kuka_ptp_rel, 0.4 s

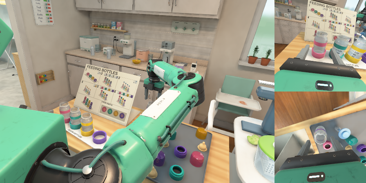R joints 104 31 -110 58 -73 85 -133, 764 -313 137, 0 0 -100, -40 -91 0, 72. L joints 38 63 -70 131 147 41 92, 555 188 72, 91 -40 -9, -41 -91 -1, 76. Torso joints 618. Base. Camera -109 -344 585, 90 13 -42, 17 -98 6

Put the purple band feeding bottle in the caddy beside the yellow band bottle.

R: PTP_REL {A1 -3.63, A2 0.50, A3 -0.28, A4 1.04, A5 -1.54, A6 -3.81, A7 0.64}
L: PTP_REL {A1 -0.05, A2 0.04, A3 0.02, A4 0.02, A5 -0.08, A6 -0.01, A7 0.07}
